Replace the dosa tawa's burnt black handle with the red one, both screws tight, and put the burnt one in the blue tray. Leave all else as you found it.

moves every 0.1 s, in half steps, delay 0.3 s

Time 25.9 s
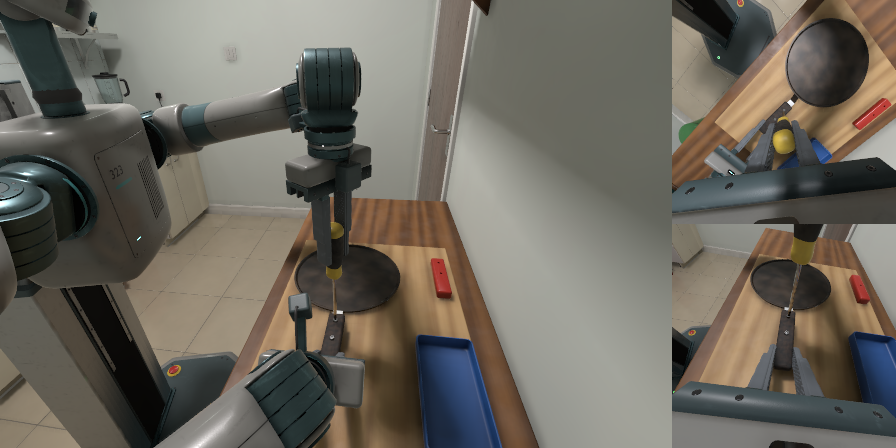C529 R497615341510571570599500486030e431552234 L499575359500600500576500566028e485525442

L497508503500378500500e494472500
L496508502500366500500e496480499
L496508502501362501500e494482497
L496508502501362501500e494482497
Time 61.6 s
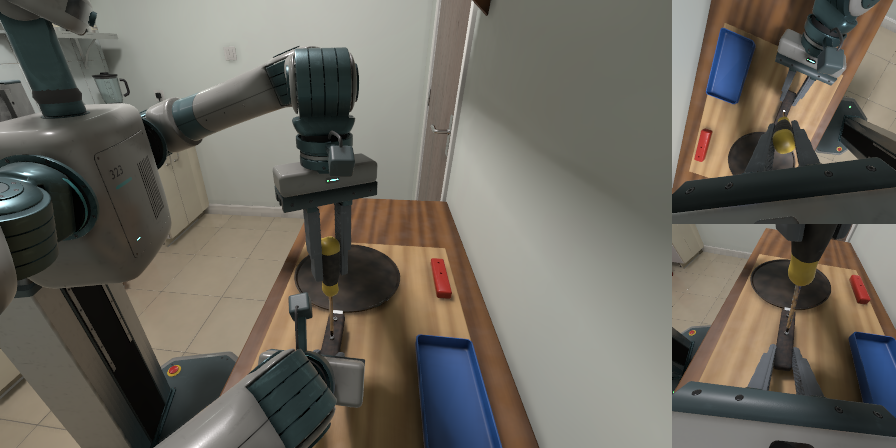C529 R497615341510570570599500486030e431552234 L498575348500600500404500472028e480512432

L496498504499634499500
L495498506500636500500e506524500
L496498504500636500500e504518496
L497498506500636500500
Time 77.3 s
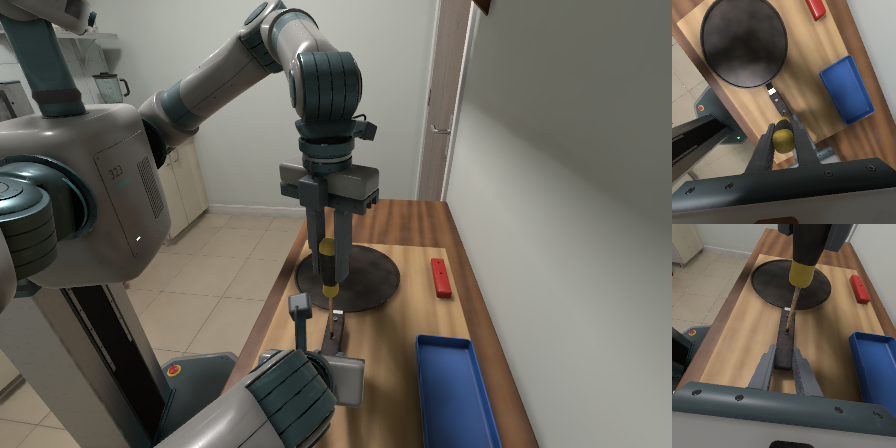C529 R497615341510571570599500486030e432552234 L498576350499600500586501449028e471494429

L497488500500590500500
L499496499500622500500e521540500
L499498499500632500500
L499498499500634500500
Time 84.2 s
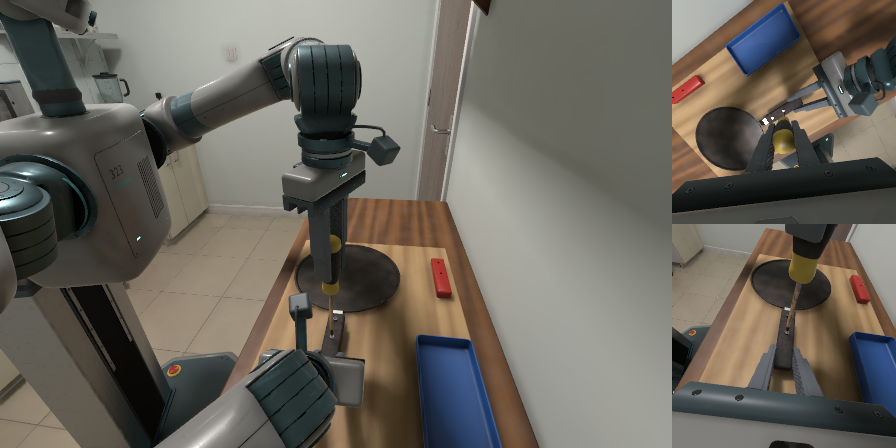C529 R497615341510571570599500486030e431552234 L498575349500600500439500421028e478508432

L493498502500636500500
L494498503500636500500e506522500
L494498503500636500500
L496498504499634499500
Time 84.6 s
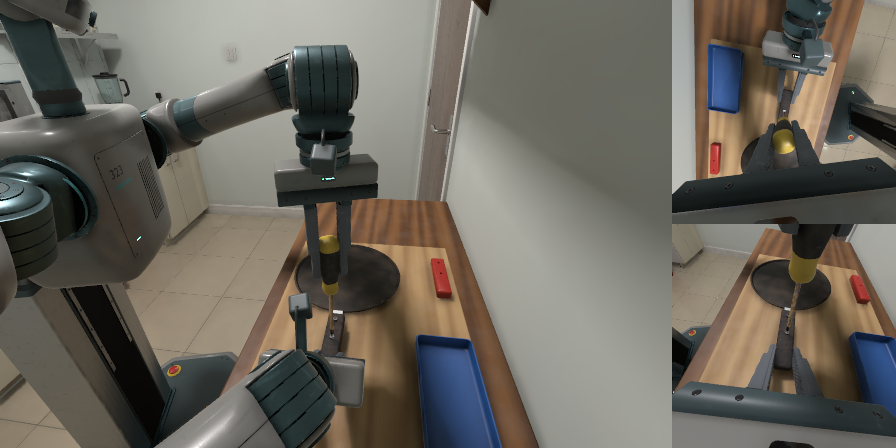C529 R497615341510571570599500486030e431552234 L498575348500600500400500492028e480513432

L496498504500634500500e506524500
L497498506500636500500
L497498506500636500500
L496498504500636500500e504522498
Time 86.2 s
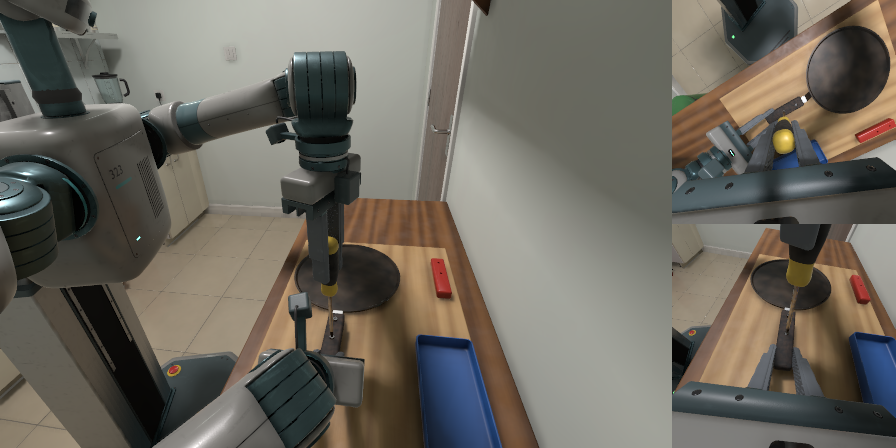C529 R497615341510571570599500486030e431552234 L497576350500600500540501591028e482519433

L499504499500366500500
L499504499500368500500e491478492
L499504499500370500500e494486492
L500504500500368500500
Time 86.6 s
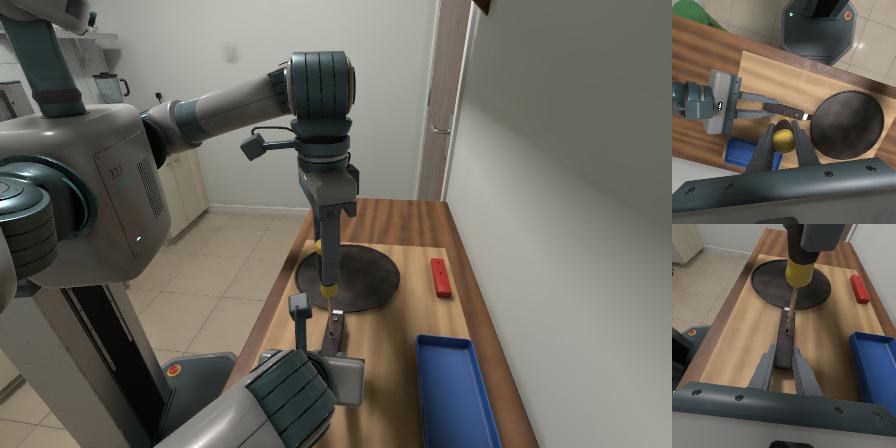C529 R497615341510571570599500486030e431552234 L497576349500600500461500592028e481515433

L500504500500368500500
L500504500500366500500
L500504500500366500500e490478491
L500504500500366500500
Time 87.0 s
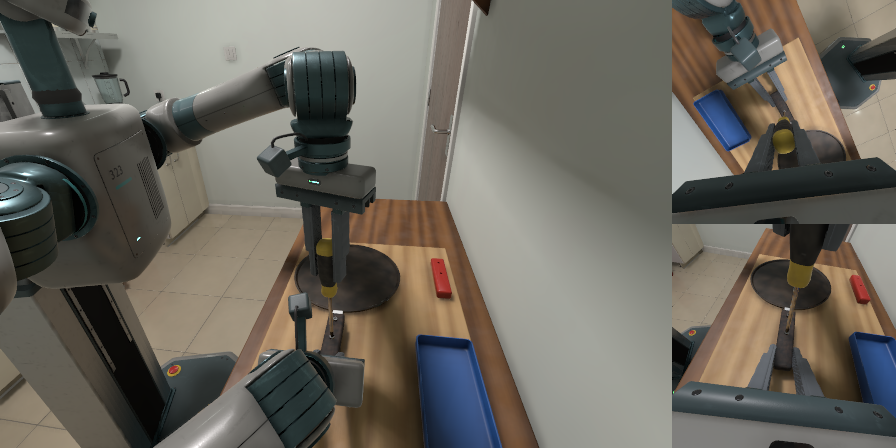C529 R497615341510571570599500486030e431552234 L498576349500600500407500536028e479511432

L501504501500366500500
L500504503500366500500e487472491
L500504503500364500500
L499504504500364500500
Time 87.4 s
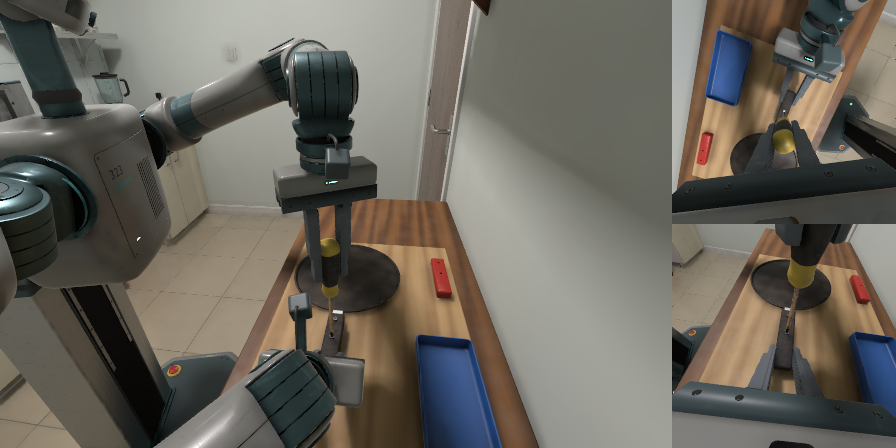C529 R497615341510571570599500486030e431552234 L498576349500600500410500456028e478507432

L499504504500366500500e483468489
L499504504500366500500
L499504504501366499500
L496504504501366499500e476464481
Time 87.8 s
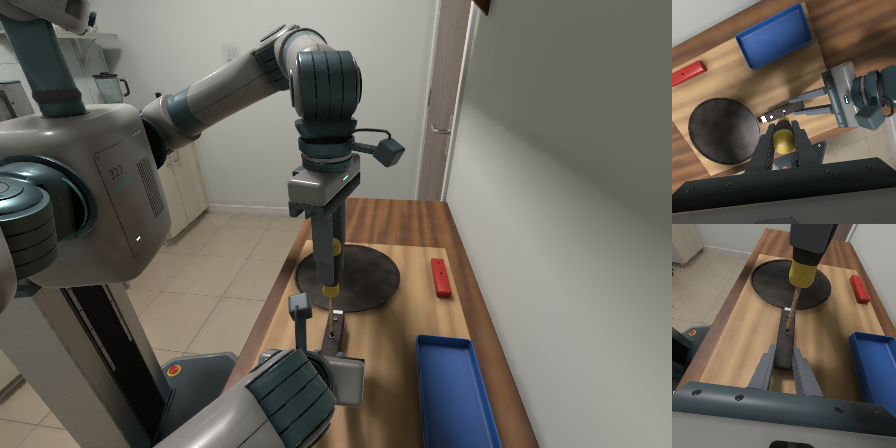C529 R497615341510571570599500486030e432552234 L499576349500600500471500404028e475502431

L496504504501370499500
L496504504500406500500
L497504503500450500500
hold
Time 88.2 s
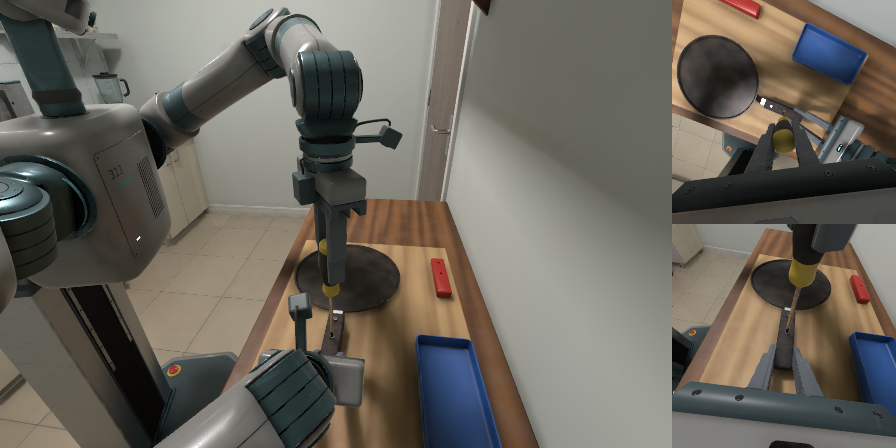C529 R497615341510571570599500486030e431552234 L499576349500600500550500413028e472495429

hold
hold
R499498501500500500516 L496494502
L497482503
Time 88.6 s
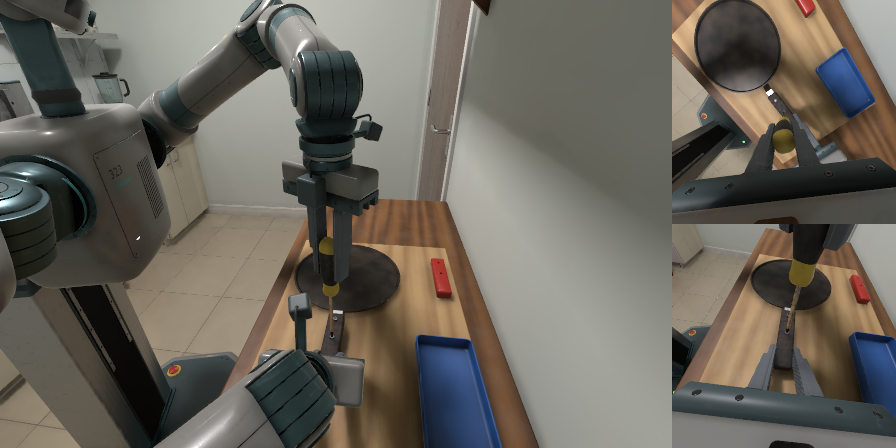C529 R497615341510571570599500486030e432552234 L499576350499600500580501441028e469492428

L497456503
R497492500 L496436510500502500500e483474504
R495470487 L493440540500514500500
R493448478497500500500 L492458574500528500500
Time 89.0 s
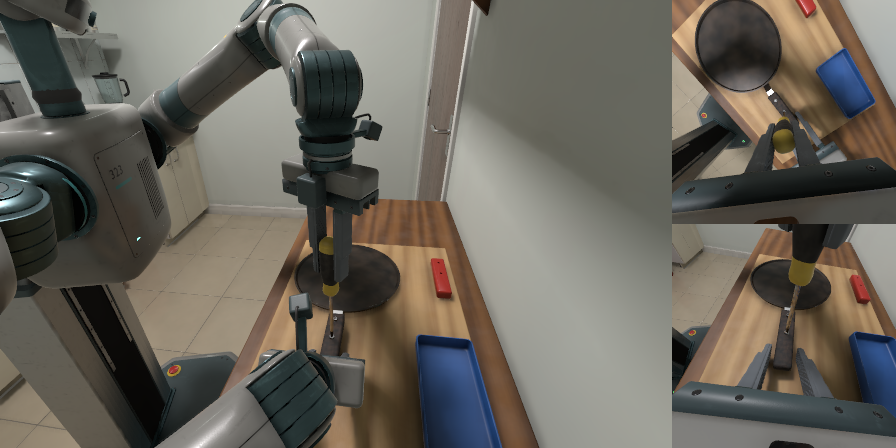C529 R497615341510571570599500486046e432552234 L499575350499600500581501441028e469491428

R495442485487500502500 L493476602500538500500
R496452499475500504500 L492486615500542500500e509490609
R499468513463500504500 L493492618500544500500e506496609
R502482518458500505500 L491494616501544501500e504500609
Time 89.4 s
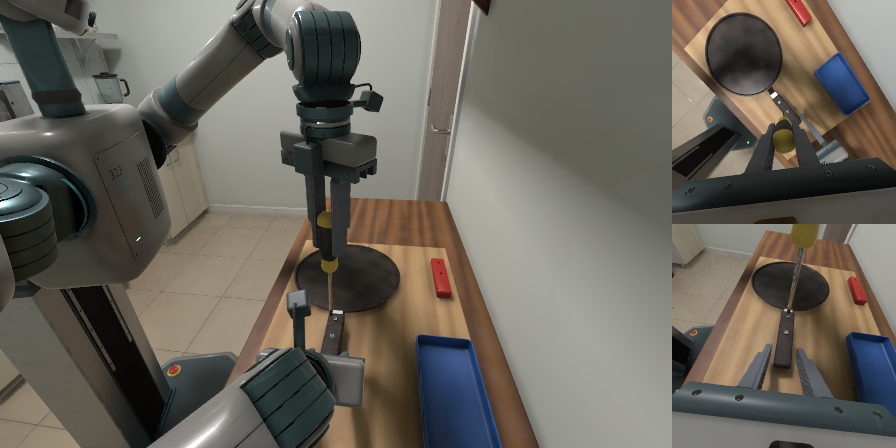C529 R496611338510571570599500486046e429551233 L498566355500600500576500435028e467486434

R503490524456500506500 L490494615501544501500e501506609
R503492527455500505500 L490492615501544501500e498510609
R503492527455500505500 L491492616500544500500e492514609
R503490527455500505500 L490492618500544500500
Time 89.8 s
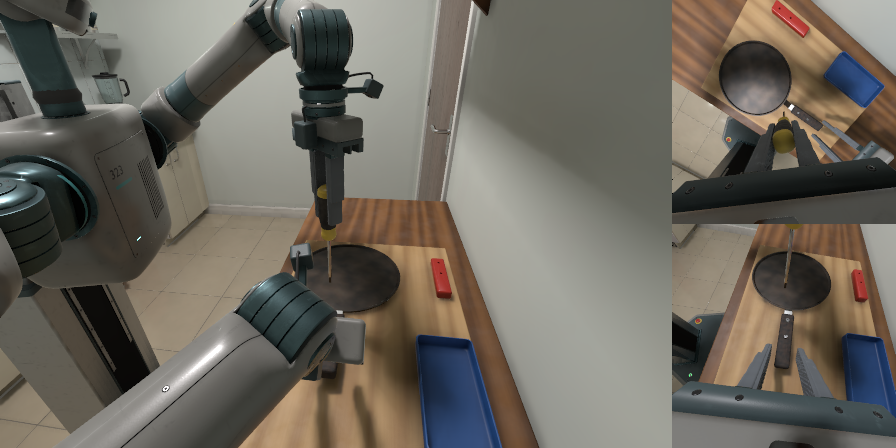C529 R496605339508583556599500486046e437549236 L497564376500600500556500417028e468484455

R503488527454500506500 L490494618501542501500
R503488527454500506500 L490494615501542501500
R503494524456500506500 L491494608501540501500e479524594
R500500521462500503500 L492494601501538499500e474522588
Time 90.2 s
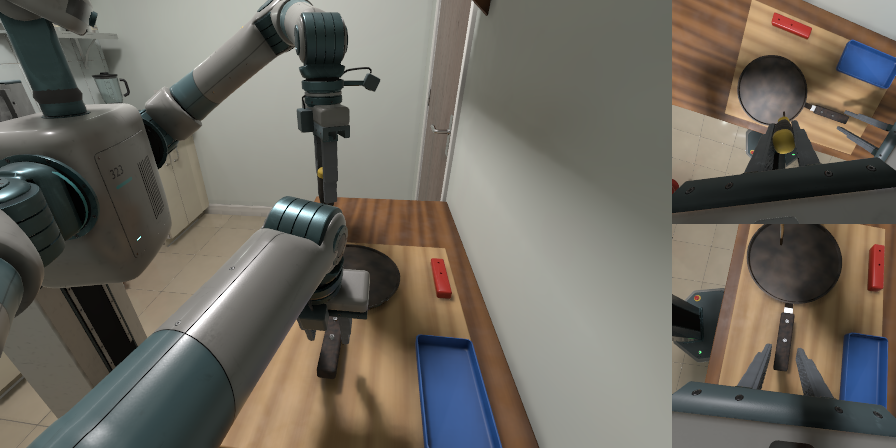C529 R497604344504595531599500486046e457546247 L496563396500600500531499405028e467486476

R498510514475500501500 L491494587501534499500e476520573
R498516509 L491494573501528501500e480520560
R499514501496500502500 L494496554501520501500
L496496537501514501500
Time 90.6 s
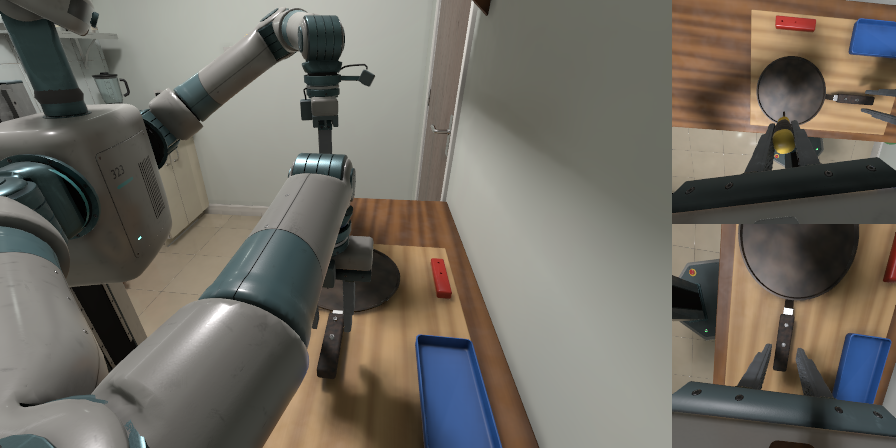C529 R498603348501600505599500486046e475542263 L495563416500600500506500400028e462490494

L498498523500508500500
L498498514500506500500
L498498509
hold
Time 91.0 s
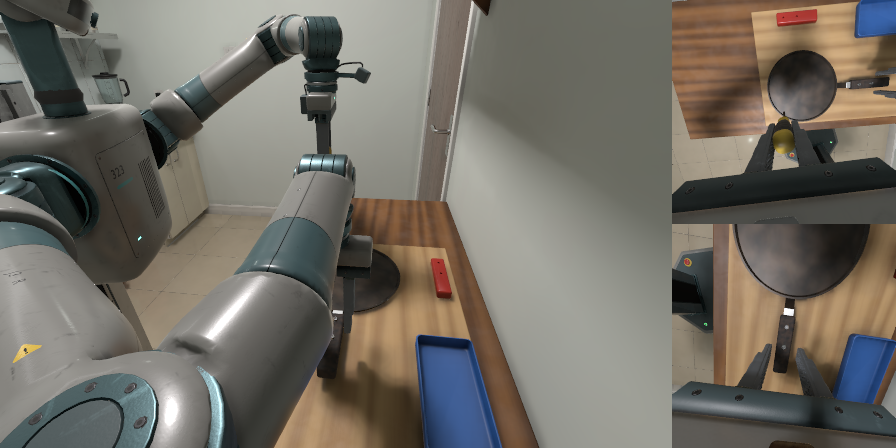C529 R498605349500600500599500486046e478542267 L494562427500600500492500400028e459493504

hold
hold
hold
hold
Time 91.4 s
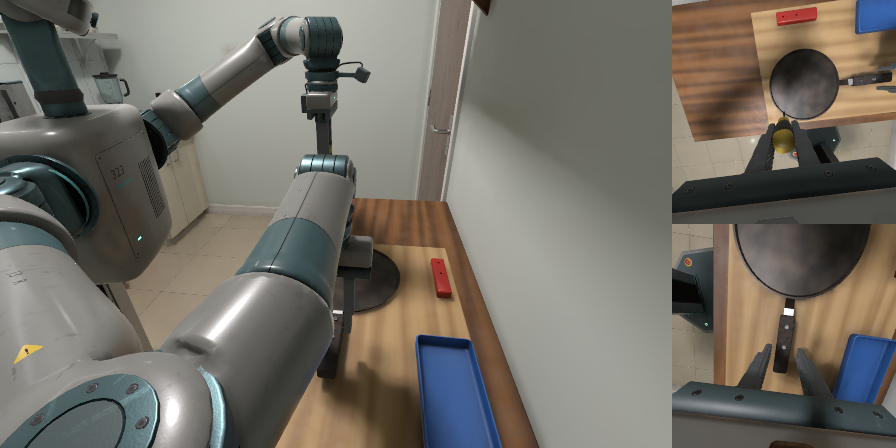C529 R498605349500600500599500486046e478542267 L494562428500600500489500401028e458494505

hold
R497516503500500500477
R497530503
R496536502
R499530501
hold
R497506500
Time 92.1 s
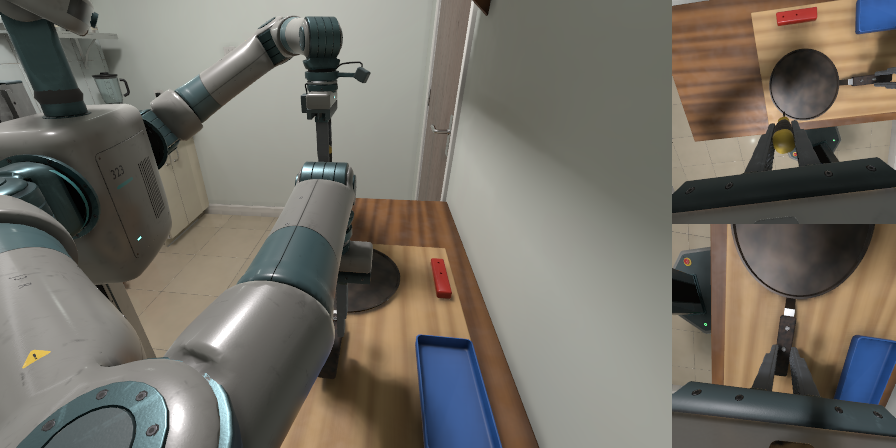C529 R498609349500600500599500486023e478543267 L494562428500600500489500401028e458493505

hold
hold
hold
hold
hold
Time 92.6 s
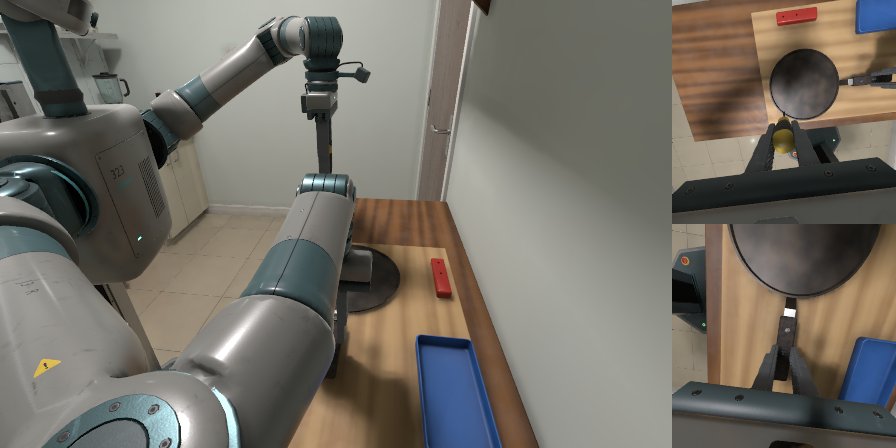C529 R498612349500600500599500486023e478546267 L494562428500600500489500401028e458493505

R499498501500500500478
hold
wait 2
R497496500
R497488500
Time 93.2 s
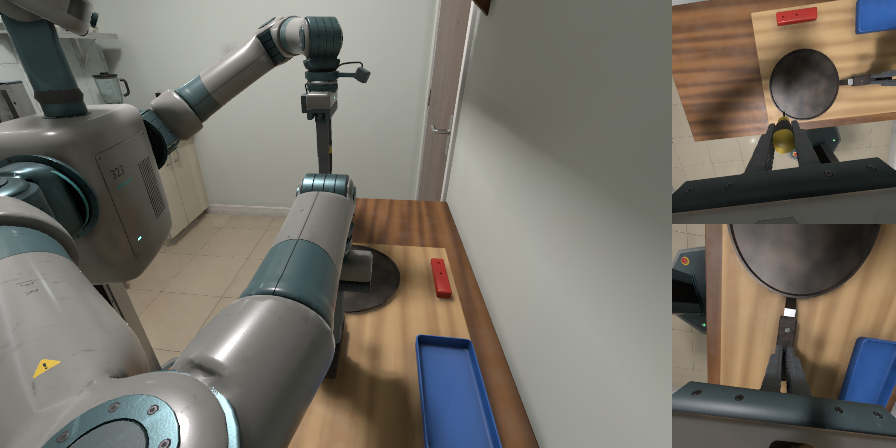C529 R498612349500600500599500486008e478546267 L494562428500600500489500401028e458493505

R497486500
R499488501
hold
hold
hold
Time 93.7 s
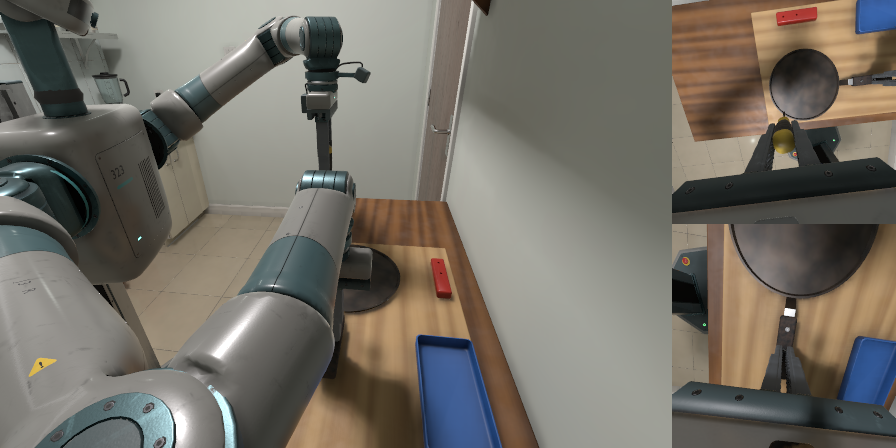C529 R498610349500600500599500486008e478545267 L494562428500600500489500401028e458493505

R487482502
R473468505
R452470508e498478496
R437482510
R427496509500500500500
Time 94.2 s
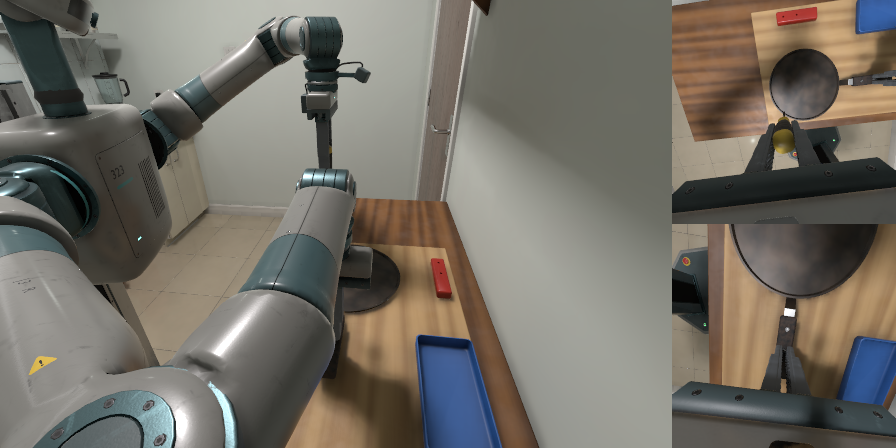C529 R498610349500600500599500486008e478545267 L494562428500600500489500401028e458493505

R427506509
R445526507
R466548504
R485558502
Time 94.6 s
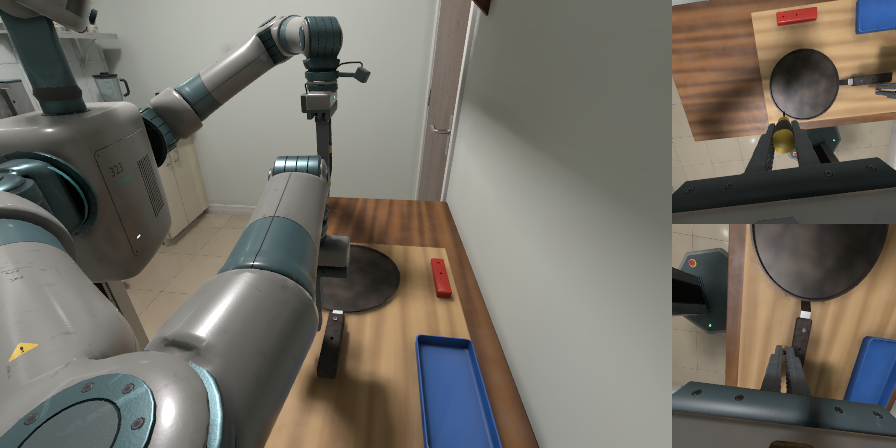C529 R488606351501600500599499486008e478541267 L494562428500600500489500401028e459493505

R493556502
R497544503
R499530501
R499516501
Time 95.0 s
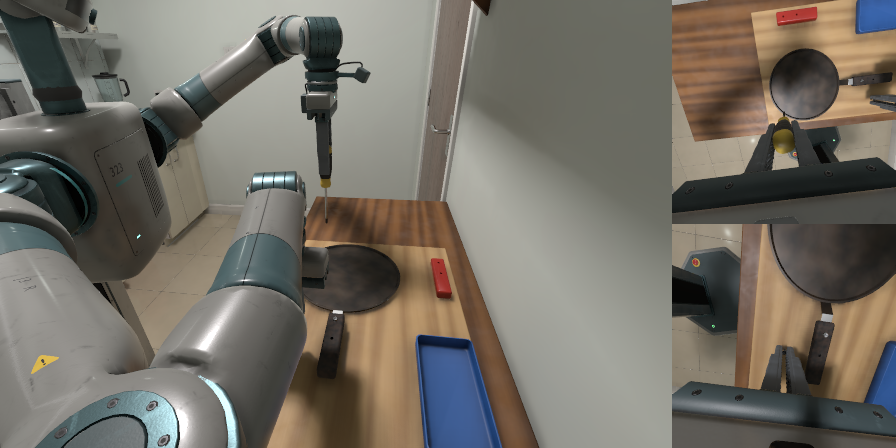C529 R481613351500600500599500486008e478546267 L494562428500600500489500401028e459493505

hold
hold
hold
hold
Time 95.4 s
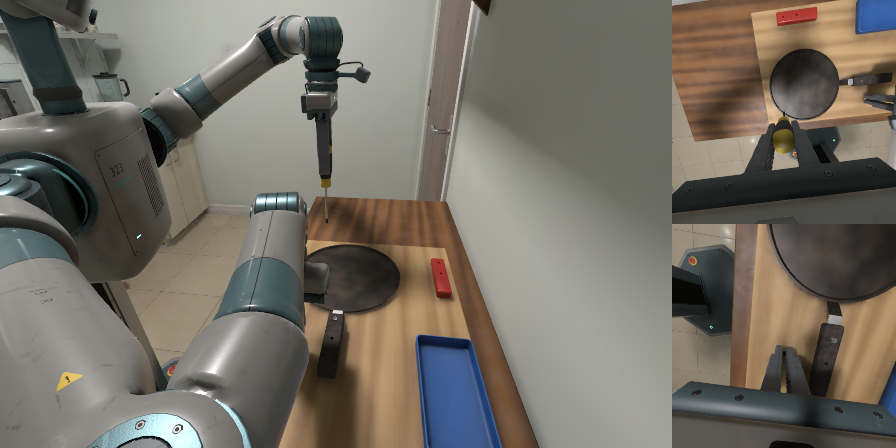C529 R481619351500600500599500486008e478550267 L494562428500600500489500401028e459493505

R497500500500500500524
hold
hold
hold
R499482501
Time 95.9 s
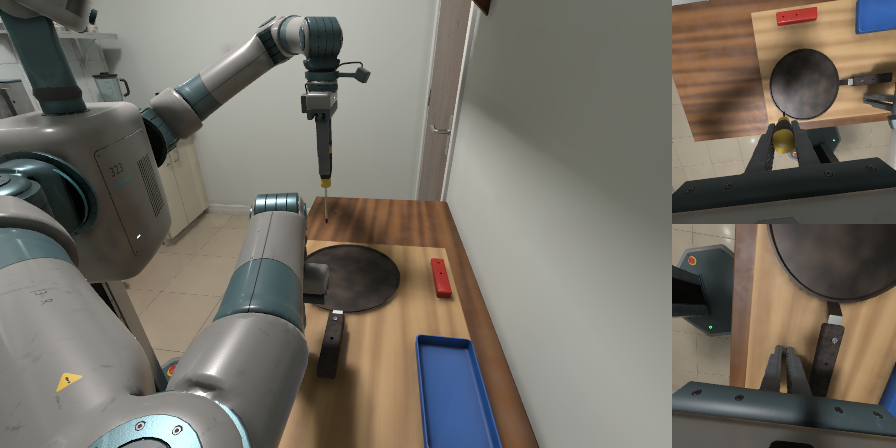C529 R481620351500600500599500486025e478550267 L494562428500600500489500401028e459493505

R499454501e503468500
R512432505e507454507
R530422514
R553436524
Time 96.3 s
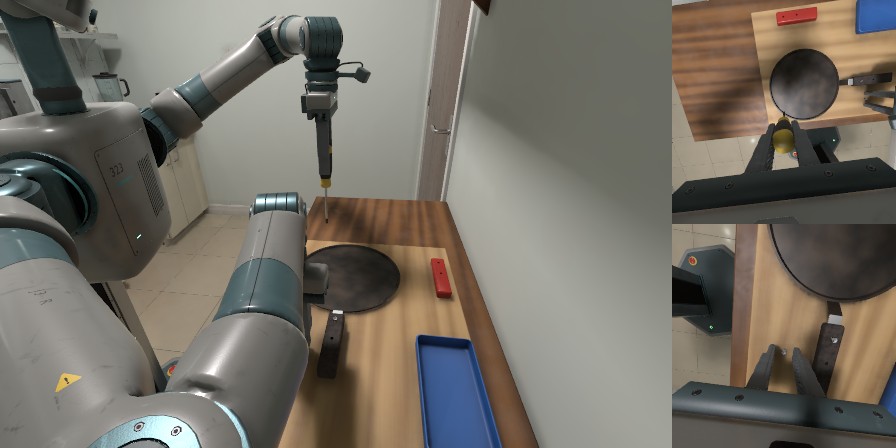C529 R481618351500600500599500486032e478550267 L494562428500600500489500401028e459493505

R567462531
R569484531
R561494528
R545496522
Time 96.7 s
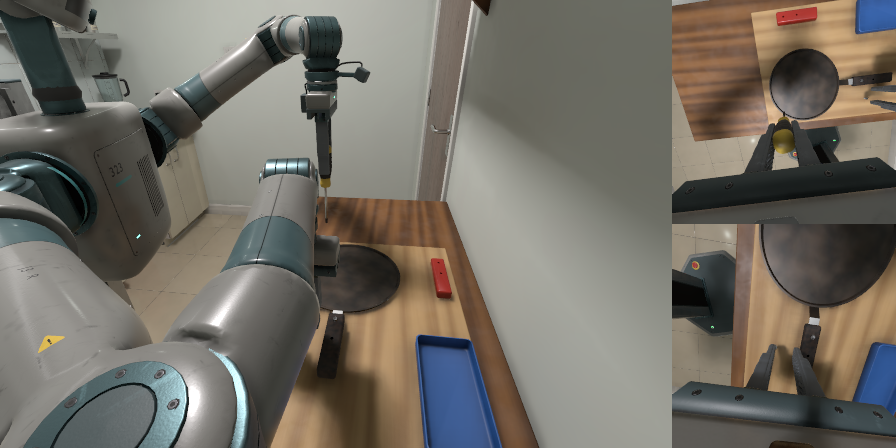C529 R487607354500600500599500486032e480542269 L494562428500600500489500401028e459493505

R532496516
R519498509
hold
hold
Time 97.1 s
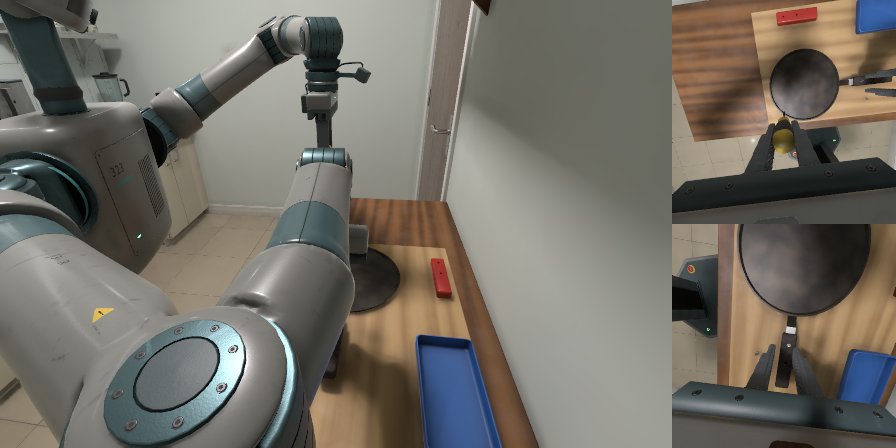C529 R498605359499600500599501486032e484542275 L494562428500600500489500401028e459493505

hold
hold
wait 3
R497514500500500500490
R496528502
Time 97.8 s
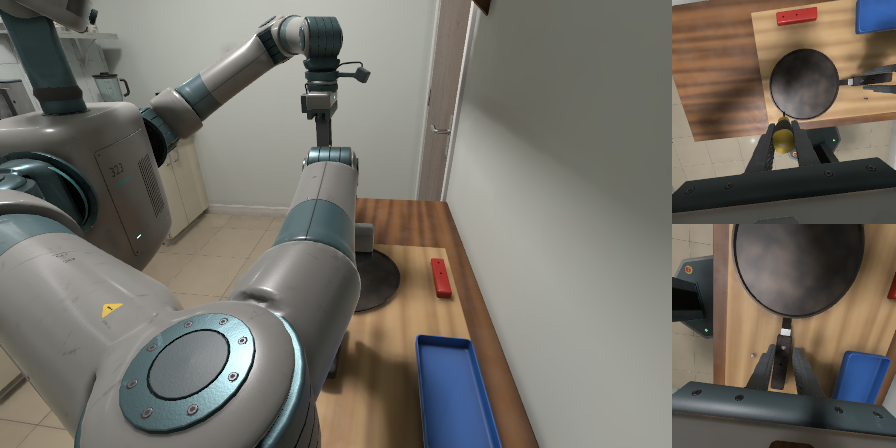C529 R500605359500600500599500486032e485542276 L494562428500600500489500401028e459493505

R496534502e500514503
R497528503
R499516501
hold
R497500500
